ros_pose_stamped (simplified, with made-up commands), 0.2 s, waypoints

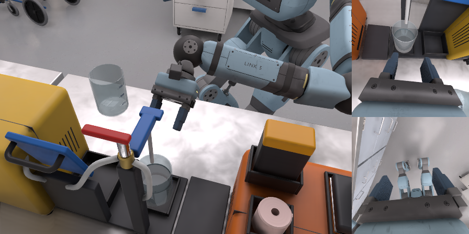R 510 -31 1134, 0 0 -100, 0 -100 0, 94. L 730 428 1046, 64 50 -59, 61 -79 0, 54. Camera 913 823 1520, -32 -61 -73, -88 47 0
right_pose: {position: {x: 0.5100, y: -0.0311, z: 1.1345}, orientation: {x: -1.000, y: 0.000, z: 0.000, w: 0.000}}
right_gripper: {position: 0.0940}
left_pose: {position: {x: 0.7297, y: 0.4277, z: 1.0456}, orientation: {x: -0.843, y: -0.289, z: -0.428, w: 0.147}}
left_gripper: {position: 0.0536}

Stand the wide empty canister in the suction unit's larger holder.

right_pose: {position: {x: 0.5104, y: -0.0312, z: 1.1343}, orientation: {x: -1.000, y: 0.000, z: 0.000, w: 0.000}}
left_pose: {position: {x: 0.7205, y: 0.3790, z: 1.0542}, orientation: {x: -0.860, y: -0.264, z: -0.417, w: 0.131}}
left_gripper: {position: 0.0464}
